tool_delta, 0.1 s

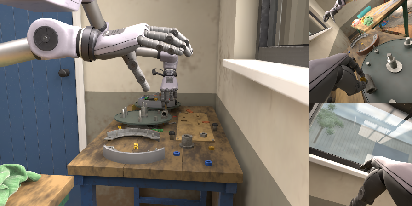R 21 36 571, 72 67 18, 69 -68 -25, 96, tips 15 -12 123, 26 105 124, 5 106 125, -16 106 122, -40 102 103. L 51 258 1278, 1 100 0, 13 0 99, 1, tips 14 -35 124, 21 -58 126, 5 -44 63, -12 -42 56, -28 -39 51. Base. Camera 346, 0 19 98, 100 0 0

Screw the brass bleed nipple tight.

R500500500500500500500i500500500 L500498500500501546499t504483494i498518492m500500500r500501501l500500500 B500500500
